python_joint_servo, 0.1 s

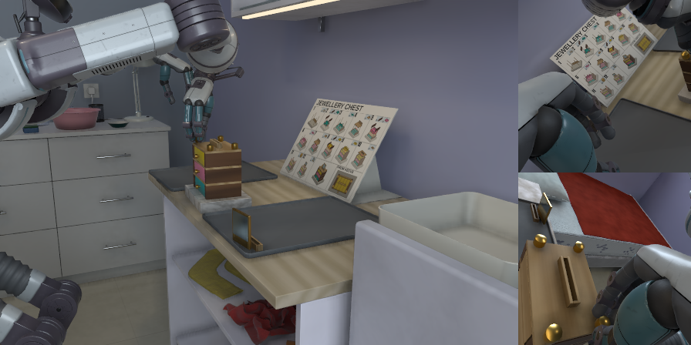R joints 143 0 -101 92 127 -113 -154, 557 141 184, -6 -2 -100, -45 -89 4, 8, tips 21 45 152, 34 73 154, 9 73 154. L joints 148 102 -86 137 90 -74 24, 500 412 270, 5 -1 -100, -97 23 -6, 28, tips 22 -34 153, 34 -83 155, 9 -82 154. Torso joints 292. Base. Camera 529 -1208 388, 15 96 -23, 99 -15 0
right.servo_j([2.503, 0.001, -1.770, 1.600, 2.212, -1.978, -2.688])
right.gripper.move(0.008)
right.move_thumb(0.021, 0.045, 0.152)
right.move_index(0.034, 0.073, 0.154)
right.move_middle(0.009, 0.073, 0.154)
left.servo_j([2.587, 1.774, -1.499, 2.389, 1.577, -1.296, 0.420])
left.gripper.move(0.028)
left.move_thumb(0.022, -0.034, 0.153)
left.move_index(0.034, -0.083, 0.155)
left.move_middle(0.009, -0.082, 0.154)
torso.move(0.292)
base.move(0.000, 0.000, 0.000)

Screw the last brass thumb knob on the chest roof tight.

right.servo_j([2.502, 0.055, -1.800, 1.552, 2.399, -1.841, -2.354])
right.gripper.move(0.000)
right.move_thumb(0.023, 0.057, 0.148)
right.move_index(0.033, 0.066, 0.152)
right.move_middle(0.009, 0.067, 0.151)
left.servo_j([2.587, 1.773, -1.499, 2.389, 1.577, -1.296, 0.421])
